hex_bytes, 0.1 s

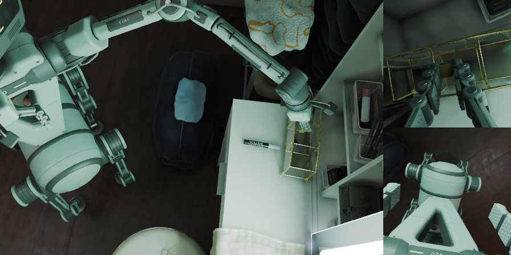R -377 707 275, 0 100 0, -84 0 -55, 116. L 348 903 407, 45 89 -1, -20 10 -97, 16. Camera 1038, 1 92 40, 100 -1 0

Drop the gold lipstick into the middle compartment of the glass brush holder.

8008008008008008000007D47FF84C800800800EC9
